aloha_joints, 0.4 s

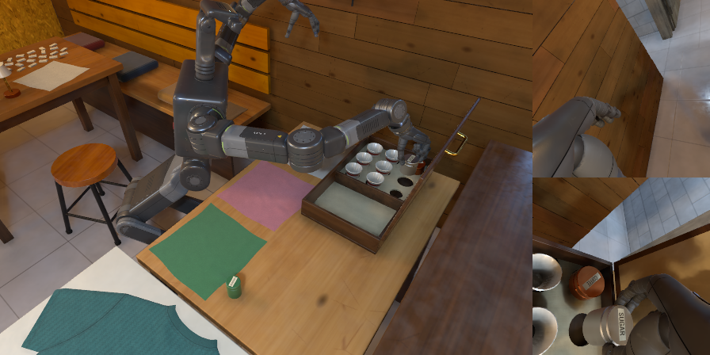R joints 107 32 -92 62 -107 62 -164, 721 -240 131, 6 -21 -98, 97 26 0, 46, tips 16 18 124, 24 79 125, 6 78 125, -10 42 56, -22 41 51. L joints 148 67 -91 108 97 -98 42, 420 320 350, 0 0 -100, -100 0 0, 96, tips 15 12 123, 21 -106 124, 4 -106 125, -13 -107 122, -28 -104 102. Torso joints 188. Base. Camera 210 -1150 899, 2 75 -67, 100 -5 -2
[2.578, 1.176, -1.586, 1.890, 1.701, -1.710, 0.725, 1.00, 0.015, 0.012, 0.123, 0.021, -0.106, 0.124, 0.004, -0.106, 0.125, -0.013, -0.107, 0.122, -0.028, -0.104, 0.102, 1.865, 0.550, -1.611, 1.085, -1.869, 1.088, -2.858, 0.48, 0.016, 0.018, 0.124, 0.024, 0.079, 0.125, 0.006, 0.078, 0.125, -0.010, 0.042, 0.056, -0.022, 0.041, 0.051, 0.188, 0.000, 0.000, 0.000]

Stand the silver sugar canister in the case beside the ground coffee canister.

[2.578, 1.176, -1.587, 1.891, 1.701, -1.710, 0.725, 1.00, 0.015, 0.012, 0.123, 0.021, -0.106, 0.124, 0.004, -0.106, 0.125, -0.013, -0.107, 0.122, -0.028, -0.104, 0.102, 1.820, 0.560, -1.622, 1.101, -1.896, 1.039, -2.830, 0.32, 0.016, 0.029, 0.123, 0.024, 0.073, 0.125, 0.006, 0.073, 0.124, -0.011, 0.042, 0.057, -0.022, 0.041, 0.051, 0.188, 0.000, 0.000, 0.000]
